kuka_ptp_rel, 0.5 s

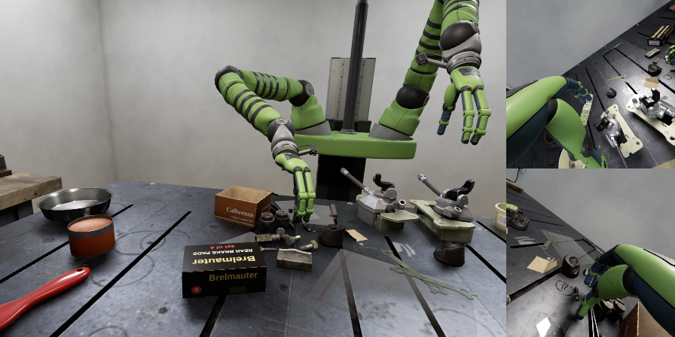R joints 40 70 51 94 -157 28 86, 809 -192 28, 38 12 -92, 88 27 40, 41, tips 15 12 146, 23 68 144, 6 68 144. L joints -31 31 -23 105 -47 18 49, 678 142 217, 0 0 -100, -100 0 0, 118, tips 15 27 141, 23 -110 144, 6 -110 144. Torso joints 538. Camera 1406 -187 279, -95 -18 -24, -20 98 4

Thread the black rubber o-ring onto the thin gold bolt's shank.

R: PTP_REL {A1 -1.57, A2 0.52, A3 -0.73, A4 -2.87, A5 1.25, A6 -1.36, A7 -0.81}
R: GRIP(39.7)
